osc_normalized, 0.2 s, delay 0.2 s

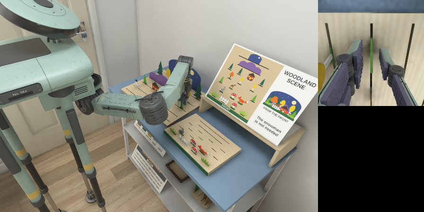R 677 -141 62, 0 0 -100, -100 -9 0, 24. Base. Camera 3 -839 824, 46 62 -63, 81 -59 1

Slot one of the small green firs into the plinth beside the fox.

[-0.002, 0.002, 0.001, 0.000, 0.000, 0.000, 1.00, 0.000, 0.000, 0.000]
